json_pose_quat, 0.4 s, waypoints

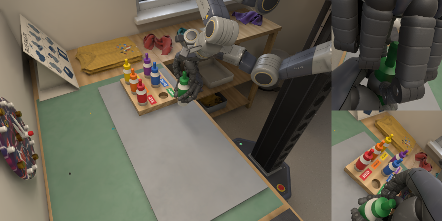R 469 -111 254, 0 1 -100, 19 -98 -1, 40, tips 14 19 124, 23 74 126, 6 74 125, -10 41 64, -22 40 58. L 488 -107 176, 73 18 -66, 23 -97 -2, 15, tips 16 -31 123, 24 -57 124, 7 -64 124, -10 -44 56, -22 -41 51. Base. Camera 805 423 731, -31 -63 -71, -89 45 -1
{"right": {"position": [0.469, -0.111, 0.254], "rotation": [0.005, -0.995, -0.096, 0.001], "gripper": 0.040, "thumb": [0.014, 0.019, 0.124], "index": [0.023, 0.074, 0.126], "middle": [0.006, 0.074, 0.125], "ring": [-0.010, 0.041, 0.064], "little": [-0.022, 0.040, 0.058]}, "left": {"position": [0.488, -0.107, 0.176], "rotation": [0.055, -0.904, -0.100, -0.411], "gripper": 0.015, "thumb": [0.016, -0.031, 0.123], "index": [0.024, -0.057, 0.124], "middle": [0.007, -0.064, 0.124], "ring": [-0.010, -0.044, 0.056], "little": [-0.022, -0.041, 0.051]}, "base": [0.000, 0.000, 0.000]}

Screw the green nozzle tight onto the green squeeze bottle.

{"right": {"rotation": [0.003, -0.969, -0.248, -0.001], "thumb": [0.014, 0.018, 0.124], "index": [0.023, 0.075, 0.126], "ring": [-0.010, 0.040, 0.066], "little": [-0.021, 0.039, 0.059]}, "left": {"position": [0.487, -0.114, 0.177], "rotation": [-0.043, -0.904, 0.115, -0.411], "gripper": 0.000, "thumb": [0.014, -0.045, 0.118], "index": [0.023, -0.053, 0.123], "middle": [0.006, -0.053, 0.119], "ring": [-0.011, -0.043, 0.056], "little": [-0.021, -0.041, 0.051]}}
